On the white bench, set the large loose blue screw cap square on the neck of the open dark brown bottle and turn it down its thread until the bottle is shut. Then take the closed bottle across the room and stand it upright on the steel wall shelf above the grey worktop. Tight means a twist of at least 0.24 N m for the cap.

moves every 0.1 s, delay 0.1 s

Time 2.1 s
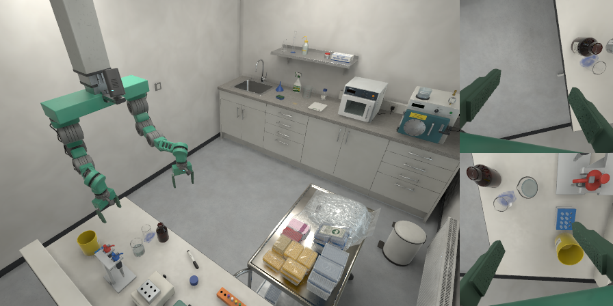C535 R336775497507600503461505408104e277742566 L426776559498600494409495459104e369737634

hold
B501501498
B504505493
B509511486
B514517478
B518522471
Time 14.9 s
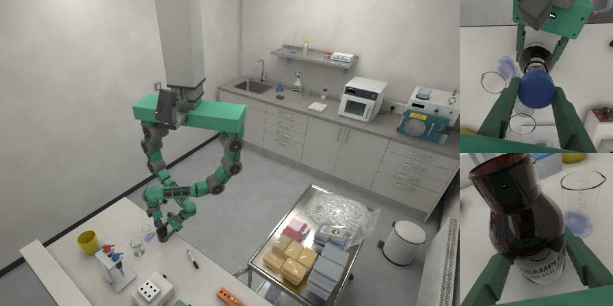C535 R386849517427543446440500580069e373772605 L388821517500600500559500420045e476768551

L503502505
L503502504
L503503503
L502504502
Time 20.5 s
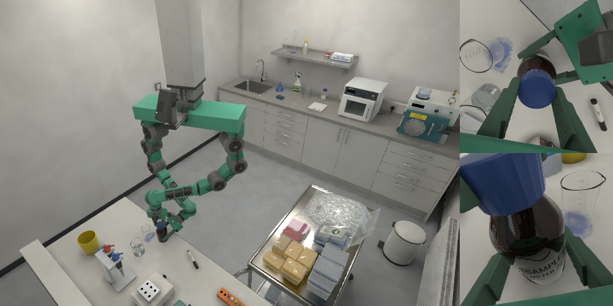C535 R386849517427543446440500580069e373772605 L390828519500600500597500475045e478762552

hold
hold
L500500500500500500500
hold
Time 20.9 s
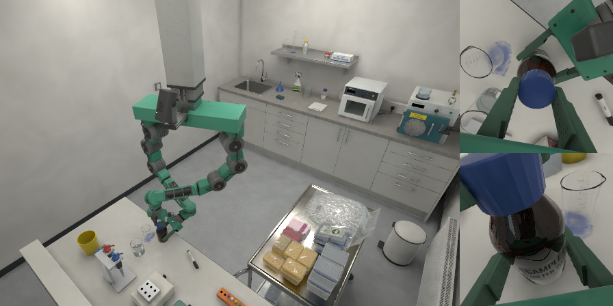C535 R386849517427543446440500580069e373772605 L390828519500600500596500472045e478762552

hold
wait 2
L500500500500500500510
hold
hold
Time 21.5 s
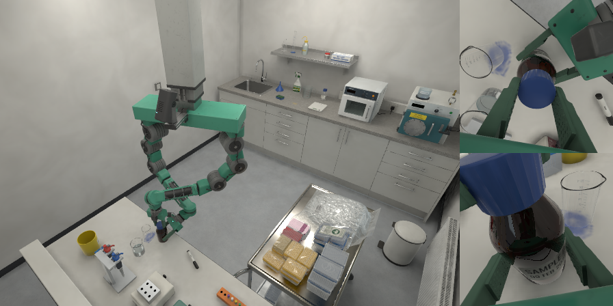C535 R386849517427543446440500580069e373772605 L390828519500600500596500472045e478762552

hold
hold
hold
L500500500500491500500
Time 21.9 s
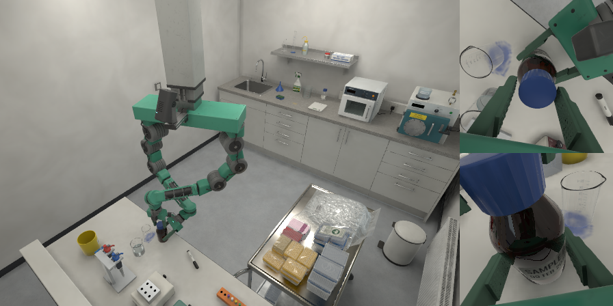C535 R386849517427542446440500580069e373772605 L390828519500600500596500472055e478762552

L500501500500474501500
L500501501499460501500
L500501501500452500500
L500500500500448500500
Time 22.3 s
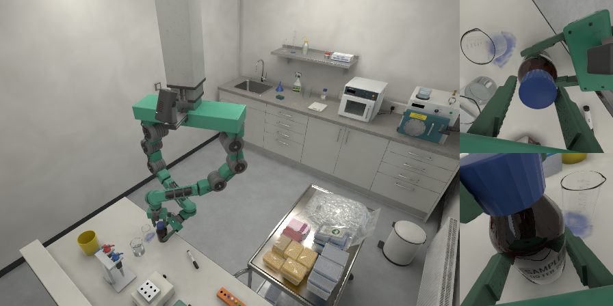C535 R386849517427542446440500580069e373772605 L390829519500600499599500515055e479763552

L500500499500446500500
L501501500500446500500
L500500500500446500500
L500500500500446500500
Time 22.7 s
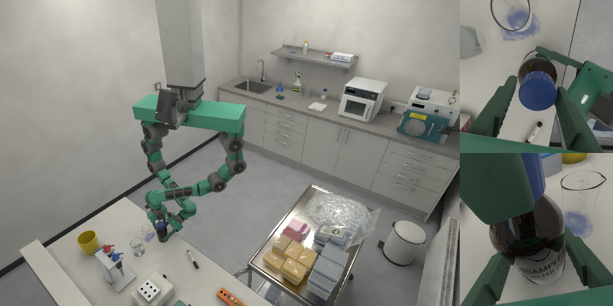C535 R386849517427542446440500580069e373772605 L390829519500600500559500581055e478765552

L500500500500446501500
L500500500500447501500
L500500500500447500500
L500500500500450500500
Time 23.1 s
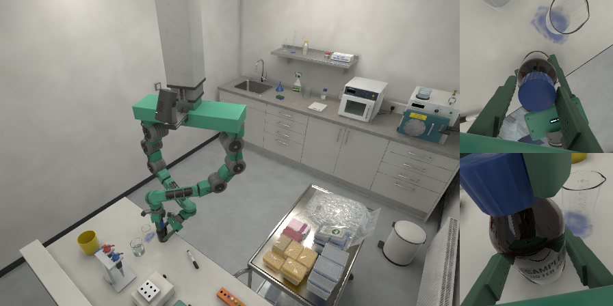C535 R386849517427542446440500580069e373772605 L390829519500600500482500598055e479766552

L500500500500458500500
L500501500500471500500
L500500500500487500500
hold
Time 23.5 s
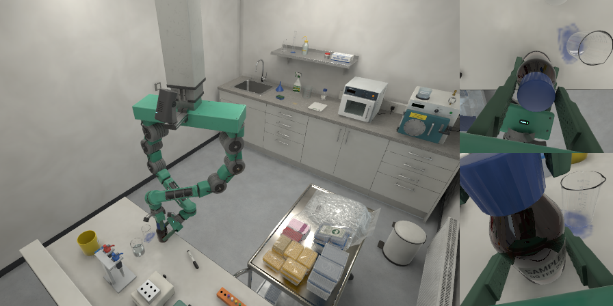C535 R386849517427542446440500580069e373772605 L390829519500600499435500576055e479767552

L500500500500500500500
hold
hold
L500500500500500500484
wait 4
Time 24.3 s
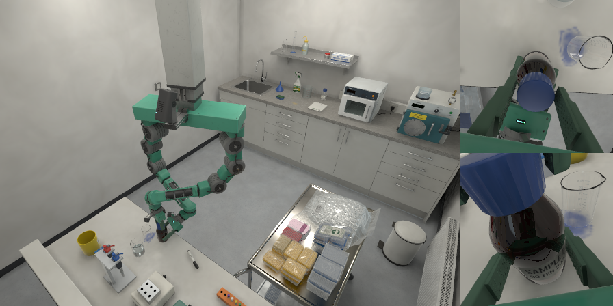C535 R386849517427542446440500580069e373772605 L390829519500600500434500575053e479767552

hold
hold
L500501500
L500502500500500500493
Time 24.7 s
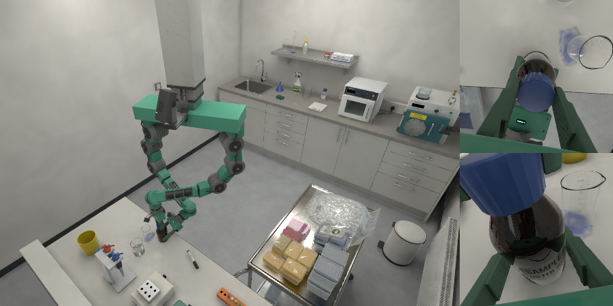C535 R386849517427542446440500580069e373772605 L390829519500600500434500575045e479767552

L500503500500500500504
hold
hold
L500503500500508500500
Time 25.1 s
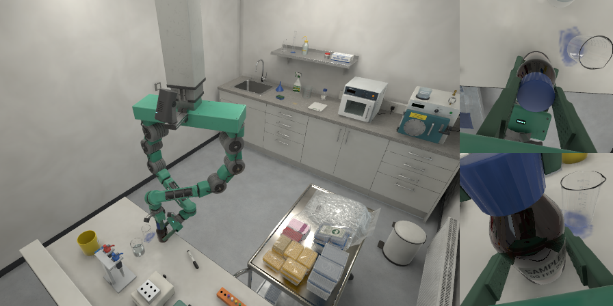C535 R386849517427543446440500580069e373772605 L390829519500600500434500575045e478767552

L500503500500525500500
L501502500500540500500
L501502500500546500500
L501502500500547500500
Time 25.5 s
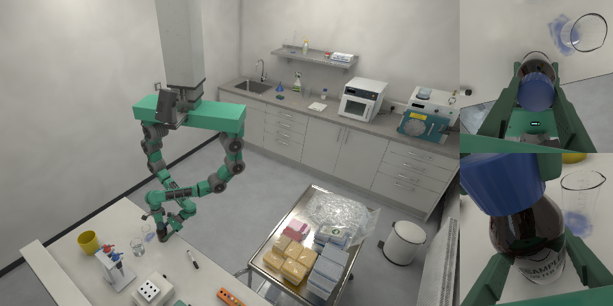C535 R386849517427542446440499580069e373772605 L389829519500600500477500597045e479766552

L501502499499548500500
L501502499499548500500
L501502499499544499500
L500502498499537500500
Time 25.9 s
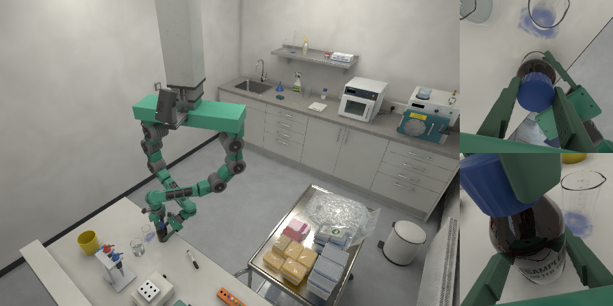C535 R386849517427543446440500580069e373772605 L389829520500600500544500590045e478765552

L501502498499528500500
L501503498499521500500
L500503498499517500500
L500502498498515500500
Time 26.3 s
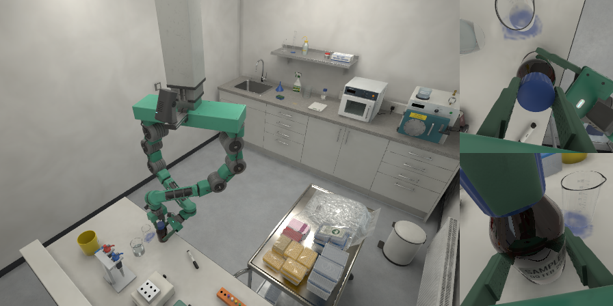C535 R386849516427543446440499580069e373772605 L390829520500600501571499570045e478764552

L500502498498515500500
L500502498499515500500
L500501498499516500500
L500502498499516501500
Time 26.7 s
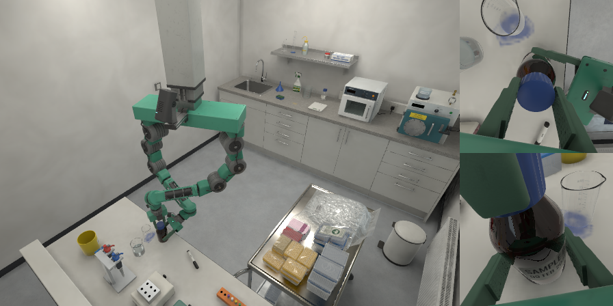C535 R386849516427543447441499581069e373772604 L390829520500600501585499553045e478764552

L500502498499513501500
L500502498499509500500
L499502498499507500500
L500501498499507501500
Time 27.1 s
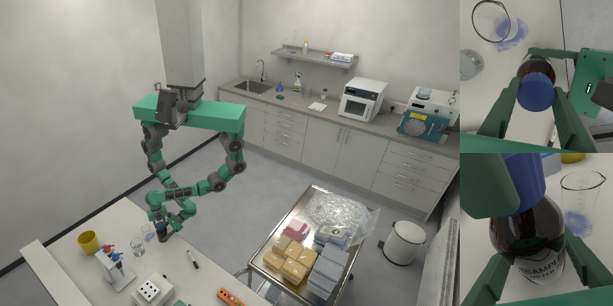C535 R386849516427543447441499581069e373772604 L390829520500600501591499542045e478764552

L500501498499507501500
L500502498499507500500
L499502498499506500500
L500502498499506501500
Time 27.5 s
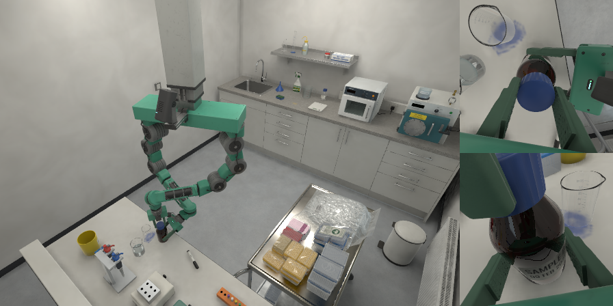C535 R386849516427543447442499581069e373772604 L390829520500600501594499535045e478764552

R500500500500500500500 L500500500500500500500
hold
hold
hold
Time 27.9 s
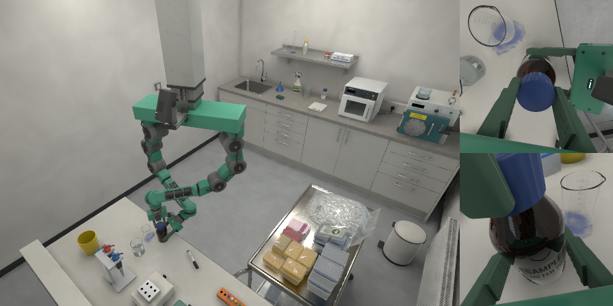C535 R386849516427543447441500581068e373772604 L390829520500600501594499535045e478764552

hold
L500500500500499500519
hold
hold
